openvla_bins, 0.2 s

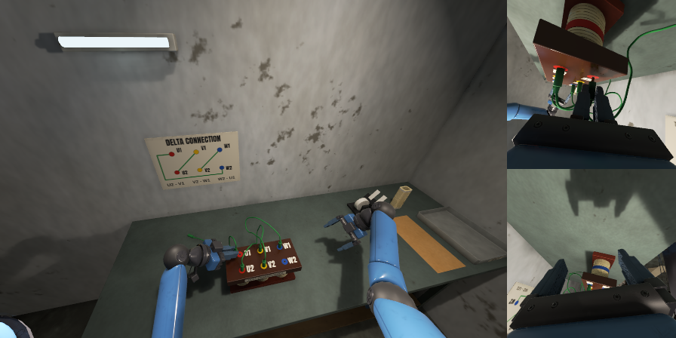R 352 297 789, -57 62 53, 34 77 -53, 94. L -79 325 705, 71 24 67, -51 -49 71, 13. Base. Camera 839, 0 -83 -56

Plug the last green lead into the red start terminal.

128 128 128 128 128 128 255 135 126 132 128 128 128 0 128 128 128
